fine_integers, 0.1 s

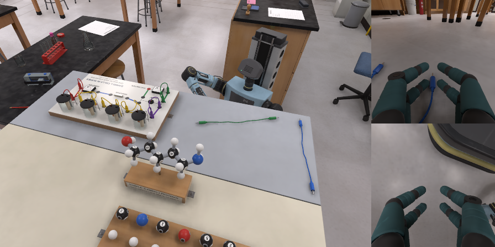R 331 -125 287, -5 -1 -100, -34 94 0, 25, tips 19 -20 131, 19 20 131, -19 20 131, -19 -21 131. L 499 186 50, 85 -42 -31, -44 -90 0, 14, tips 19 15 131, 19 -15 131, -19 -15 131, -19 15 131. Base. Camera 1398 554 1585, -54 -46 -70, -66 75 2
33056,-12472,28654,5363,-30393,78,2458,1857,-2039,13126,1857,2039,13131,-1857,2037,13136,-1857,-2063,13101,49946,18639,5009,22809,-5315,16575,1388,1857,1504,13089,1857,-1505,13097,-1857,-1515,13097,-1857,1532,13089,0,0,0

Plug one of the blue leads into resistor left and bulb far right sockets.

33059,-12494,28639,5363,-30395,66,2441,1857,-2033,13129,1857,2028,13136,-1857,2065,13140,-1857,-2128,13108,49737,18826,3038,22840,-5281,16568,648,1857,1404,13089,1857,-1405,13097,-1857,-1415,13097,-1857,1432,13089,4,-1,-1
